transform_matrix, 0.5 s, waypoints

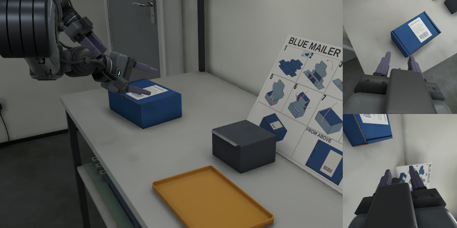R 288 -135 176, 90 12 -43, 42 6 91, 50. L 270 223 189, 51 -39 -77, -61 -80 0, 50. Base. Camera -128 -1113 511, 41 83 -38, 89 -46 -4
right matrix: -0.138 0.421 0.897 0.288 0.990 0.061 0.124 -0.135 -0.003 0.905 -0.425 0.176; gripper: 0.050
left matrix: 0.608 -0.606 0.513 0.270 -0.466 -0.795 -0.388 0.223 0.643 -0.003 -0.766 0.189; gripper: 0.050
base: 0.000 0.000 0.000

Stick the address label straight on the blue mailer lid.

done
